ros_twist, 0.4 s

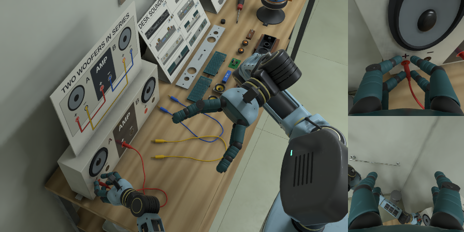R 301 10 618, 35 91 -24, 90 -25 35, 112, tips 19 -66 131, 19 66 131, -19 66 131, -19 -66 131. L 645 8 75, 88 -14 -46, -15 -99 0, 15, tips 19 16 131, 19 -15 131, -19 -7 129, -19 17 132. Base. Camera 142 387 1266, 29 -50 -81, -87 -49 -1

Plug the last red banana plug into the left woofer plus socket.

right_twist: {linear: {x: 0.000, y: 0.000, z: 0.000}, angular: {x: 0.00, y: 0.00, z: 0.00}}
right_gripper: {position: 0.112}
right_thumb: {thumb_x: 0.000, thumb_y: 0.000, thumb_z: 0.000}
right_index: {index_x: 0.000, index_y: 0.000, index_z: 0.000}
right_middle: {middle_x: 0.000, middle_y: 0.000, middle_z: 0.000}
right_ring: {ring_x: 0.000, ring_y: 0.000, ring_z: 0.000}
left_twist: {linear: {x: 0.000, y: 0.000, z: 0.000}, angular: {x: 0.00, y: 0.00, z: 0.00}}
left_gripper: {position: 0.022}
left_thumb: {thumb_x: 0.000, thumb_y: 0.010, thumb_z: 0.002}
left_index: {index_x: 0.000, index_y: -0.010, index_z: 0.001}
left_middle: {middle_x: 0.000, middle_y: -0.033, middle_z: 0.012}
left_ring: {ring_x: 0.000, ring_y: 0.045, ring_z: 0.012}
cmd_vel: {linear: {x: 0.000, y: 0.000}, angular: {z: 0.000}}
